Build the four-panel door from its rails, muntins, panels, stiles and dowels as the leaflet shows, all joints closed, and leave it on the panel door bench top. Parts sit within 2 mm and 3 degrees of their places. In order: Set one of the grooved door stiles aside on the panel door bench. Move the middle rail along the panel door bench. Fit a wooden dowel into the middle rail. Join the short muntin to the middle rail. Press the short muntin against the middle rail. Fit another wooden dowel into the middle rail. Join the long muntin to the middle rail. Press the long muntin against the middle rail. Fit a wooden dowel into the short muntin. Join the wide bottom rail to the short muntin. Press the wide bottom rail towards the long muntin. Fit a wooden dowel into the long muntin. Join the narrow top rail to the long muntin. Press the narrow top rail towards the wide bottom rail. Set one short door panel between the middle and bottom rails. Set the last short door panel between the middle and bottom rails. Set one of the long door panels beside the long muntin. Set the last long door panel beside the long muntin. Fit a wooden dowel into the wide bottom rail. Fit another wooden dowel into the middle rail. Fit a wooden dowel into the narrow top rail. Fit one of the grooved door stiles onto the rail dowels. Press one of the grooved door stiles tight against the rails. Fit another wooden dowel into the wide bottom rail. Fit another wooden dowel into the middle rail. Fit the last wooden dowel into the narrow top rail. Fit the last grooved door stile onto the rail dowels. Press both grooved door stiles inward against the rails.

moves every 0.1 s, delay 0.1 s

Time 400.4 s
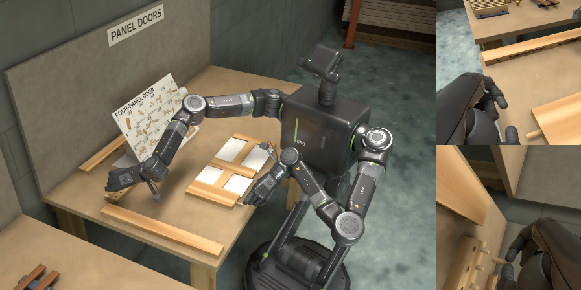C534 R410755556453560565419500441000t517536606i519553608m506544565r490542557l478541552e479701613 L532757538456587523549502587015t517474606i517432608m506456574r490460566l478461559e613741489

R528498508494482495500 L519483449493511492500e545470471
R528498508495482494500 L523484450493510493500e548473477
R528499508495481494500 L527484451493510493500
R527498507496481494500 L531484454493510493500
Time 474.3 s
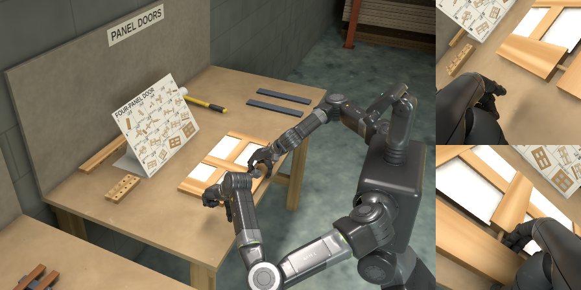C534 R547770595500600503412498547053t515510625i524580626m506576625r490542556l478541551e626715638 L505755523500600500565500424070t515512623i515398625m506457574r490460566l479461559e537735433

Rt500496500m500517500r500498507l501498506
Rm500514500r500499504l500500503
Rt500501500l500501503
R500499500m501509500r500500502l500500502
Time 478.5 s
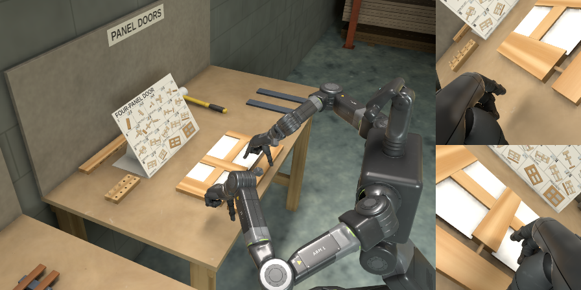C534 R542756601499600503407498538070t515488623i515601625m506543574r490540566l478539560e618708651 L508755525500600500572500430071t515512623i515396624m506457574r490460566l479461559e548735438

B510445552
B512440556
B512437560
B513434563
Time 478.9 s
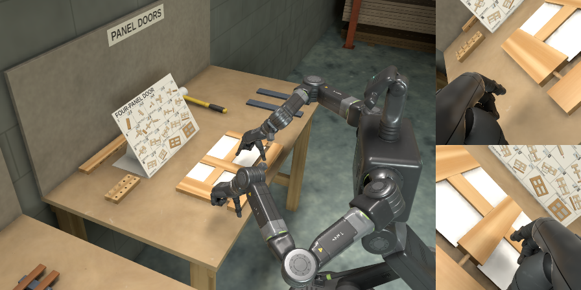C534 R536756607499600503403498525070t515488623i515601625m506543574r490540566l478539560e605708665 L511755527500600500581500441071t515512623i515396624m506457574r490460566l479461559e561735445

B514432566
B515430567
B514430566
B513432564
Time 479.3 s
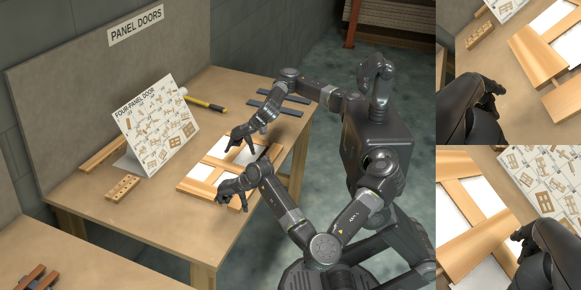C534 R524756614498600503400498506070t515488623i515601625m506543574r490540566l478539560e582708684 L516755531500600500590500457071t515512623i515396624m506457574r490460566l479461559e579735460

B513434563
B513436561
B511441555
B510446551
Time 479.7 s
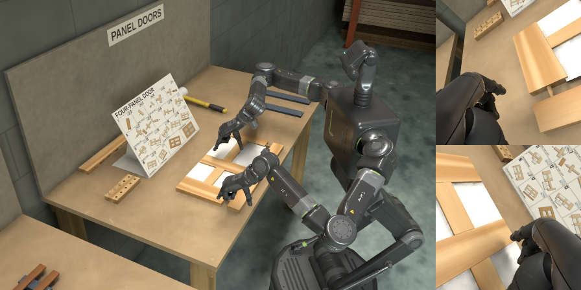C534 R512756620498600502401498488070t515488623i515601625m506543574r490540566l478539560e557708698 L519755537500600500597500474071t515512623i515396624m506457574r490460566l479461559e594735478

B509452546
B508459539
B506466532
B504474524
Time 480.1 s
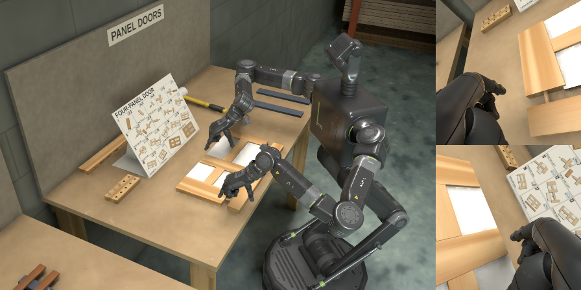C534 R503756622498600502403498476070t515488623i515601625m506543574r490540566l478539560e536708706 L520755540500600500599500486071t515512623i515396624m506457574r490460566l479461559e603735492

B502482517
B501491509
hold
hold
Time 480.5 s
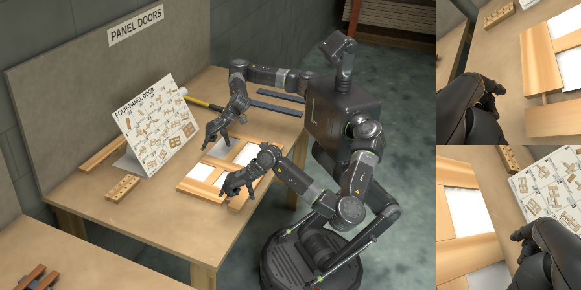C534 R501756623498600502404498472070t515488623i515601625m506543574r490540566l478539560e528708708 L521755542500600500600500490071t515512623i515396624m506457574r490460566l479461559e607735498

hold
hold
hold
hold
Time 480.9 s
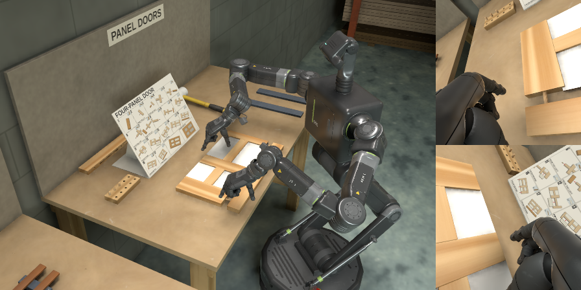C534 R501756622498600502404498472070t515488623i515601625m506543574r490540566l478539560e528708708 L521755541500600500600500490071t515512623i515396624m506457574r490460566l479461559e606735498

hold
hold
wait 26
R498500501499496499500t500506501i500499500 L503499504500504501500t500493502i500502501
R494501501498491498500t500512501i500494500 L506500507499509501500t500487502i500507501
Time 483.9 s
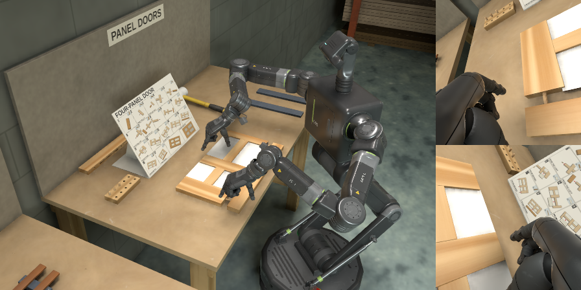C534 R501756622498600502404498472070t515488623i515601625m506543574r490540566l478539560e528708708 L521755541500600500600500490071t515512623i515396624m506457574r490460566l479461559e606735498

R491502501496487497500t500516501i500490500 L509501511499513502500t500484501i500512501
R488502501495484496500t500514500 L511501514499516503500t500488500i500513500
R487502501495482496500t500513500i500491499 L512501516499519503500t500490500i500511500
R486502501495481496500t500514500i500489500 L513501516498520503500t500489500i500511500
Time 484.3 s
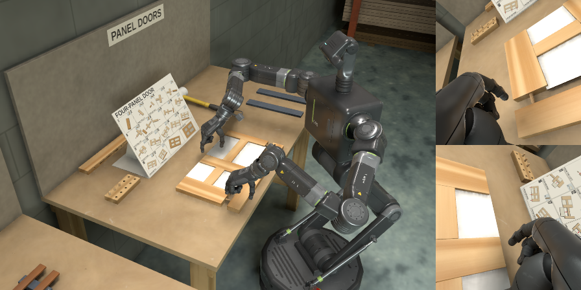C534 R497758622503600497412501453047t515505624i515590625m506543574r490540566l478539560e530709713 L524755546496600499596503471047t515495624i515410625m506457574r490460566l479461559e609736498

R487502500494481495500t500514500i500488500 L512502515498519502500t500486500i500512500
R487501500494480495500t500511500i500488500 L513502515499519502500t500489500i500511500
R486500500494481496500t500509500i500488500 L512501515499519503500t500491500i500512500
R486500501494481496500t500508500i500488500 L513501515499520503500t500492500i500512500
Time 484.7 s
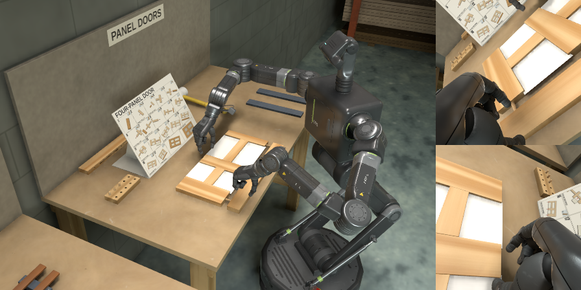C534 R491759622512599492428503431024t515520624i515576625m506543574r490540566l478539560e532711716 L529756552493600498584505446026t515481625i515424626m506457574r490460566l479461559e611736497

R487503500495481496500t500508500i500488500 L513501515499520503500t500491500i500513500
R487505500495482496500t500509500i500495500 L513502515499519503500t500490500i500506500
R490506499496484497500t500503500i500494500 L512501515499519503500t500496500i500506500
R492504500496488498500t500503500 L512501515499519502500t500495500
